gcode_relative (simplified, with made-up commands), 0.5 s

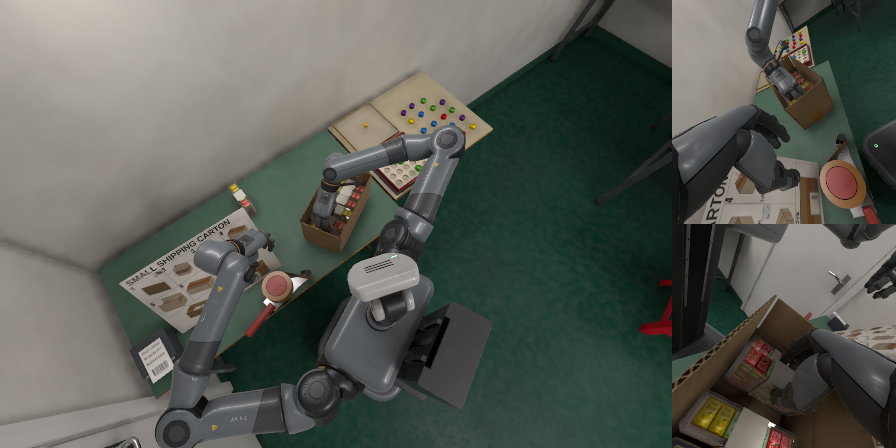R 361 -266 912, -2 5 -100, -5 100 5, 32, tips 17 24 123, 26 72 124, 6 72 125, -13 42 57. L 431 -8 1079, -1 9 -100, -5 99 9, 43, tips 17 -17 123, 26 -77 125, 6 -77 124, -13 -40 67. Base. Camera 79 119 1968, 21 -33 -92, -87 -49 -2

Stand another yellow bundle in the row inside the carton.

T1 G91 G1 X1.3 Y-23.2 Z-6.7 A-2.7 B-0.2 C-0.1 S17.2
T2 G91 G1 X0.0 Y0.0 Z0.0 A0.0 B0.0 C0.0 S43.7
